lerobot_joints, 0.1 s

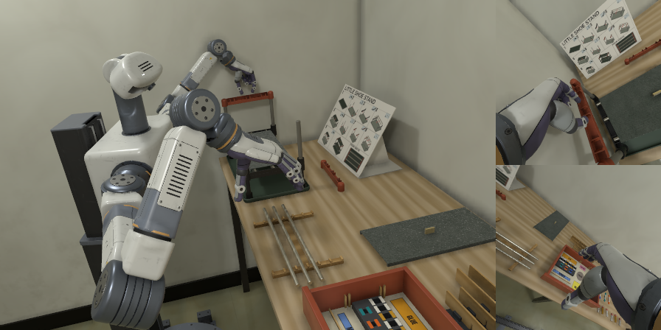R joints 81 72 -27 119 -85 103 -152, 411 -325 1184, 5 3 -100, 95 29 6, 96, tips 15 -12 123, 21 106 124, 4 106 125, -13 107 122, -28 104 102. L joints 113 105 -70 82 -95 95 170, 308 706 1115, 0 -3 -100, -96 -27 1, 20, tips 15 -23 124, 15 -71 126, 7 -44 73, -10 -40 64, -21 -39 59. Torso joints 628. Base. Camera 453 -1037 1572, -9 90 -42, 99 5 -11
{"right_j1.pos": 81.1, "right_j2.pos": 72.2, "right_j3.pos": -26.7, "right_j4.pos": 118.9, "right_j5.pos": -84.6, "right_j6.pos": 103.4, "right_j7.pos": -151.5, "right_grip.pos": 100, "right_thumb_x.pos": 15.0, "right_thumb_y.pos": -12.1, "right_thumb_z.pos": 123.1, "right_index_x.pos": 21.1, "right_index_y.pos": 105.6, "right_index_z.pos": 124.2, "right_middle_x.pos": 4.0, "right_middle_y.pos": 106.3, "right_middle_z.pos": 125.3, "right_ring_x.pos": -12.5, "right_ring_y.pos": 106.7, "right_ring_z.pos": 121.6, "right_little_x.pos": -28.1, "right_little_y.pos": 104.4, "right_little_z.pos": 102.2, "left_j1.pos": 112.8, "left_j2.pos": 105.5, "left_j3.pos": -69.7, "left_j4.pos": 82.0, "left_j5.pos": -95.0, "left_j6.pos": 95.1, "left_j7.pos": 170.3, "left_grip.pos": 21, "left_thumb_x.pos": 14.8, "left_thumb_y.pos": -22.9, "left_thumb_z.pos": 124.4, "left_index_x.pos": 15.3, "left_index_y.pos": -71.1, "left_index_z.pos": 125.7, "left_middle_x.pos": 6.6, "left_middle_y.pos": -44.3, "left_middle_z.pos": 73.3, "left_ring_x.pos": -9.9, "left_ring_y.pos": -39.9, "left_ring_z.pos": 64.3, "left_little_x.pos": -21.3, "left_little_y.pos": -38.9, "left_little_z.pos": 59.2, "t1.pos": 627.8, "forward.pos": 0.0, "left.pos": 0.0, "turn_left.pos": 0.0}

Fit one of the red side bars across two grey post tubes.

{"right_j1.pos": 81.2, "right_j2.pos": 72.2, "right_j3.pos": -26.6, "right_j4.pos": 119.0, "right_j5.pos": -84.4, "right_j6.pos": 103.5, "right_j7.pos": -151.4, "right_grip.pos": 100, "right_thumb_x.pos": 14.9, "right_thumb_y.pos": -12.0, "right_thumb_z.pos": 123.1, "right_index_x.pos": 21.1, "right_index_y.pos": 105.6, "right_index_z.pos": 124.3, "right_middle_x.pos": 3.9, "right_middle_y.pos": 106.3, "right_middle_z.pos": 125.3, "right_ring_x.pos": -12.6, "right_ring_y.pos": 106.7, "right_ring_z.pos": 121.6, "right_little_x.pos": -28.2, "right_little_y.pos": 104.3, "right_little_z.pos": 102.2, "left_j1.pos": 112.8, "left_j2.pos": 107.0, "left_j3.pos": -67.6, "left_j4.pos": 82.8, "left_j5.pos": -94.8, "left_j6.pos": 97.3, "left_j7.pos": 169.5, "left_grip.pos": 20, "left_thumb_x.pos": 14.9, "left_thumb_y.pos": -22.9, "left_thumb_z.pos": 124.4, "left_index_x.pos": 15.2, "left_index_y.pos": -71.0, "left_index_z.pos": 125.6, "left_middle_x.pos": 6.6, "left_middle_y.pos": -43.3, "left_middle_z.pos": 74.3, "left_ring_x.pos": -9.9, "left_ring_y.pos": -40.0, "left_ring_z.pos": 65.1, "left_little_x.pos": -21.1, "left_little_y.pos": -39.0, "left_little_z.pos": 58.6, "t1.pos": 627.7, "forward.pos": 0.0, "left.pos": -0.2, "turn_left.pos": 0.0}
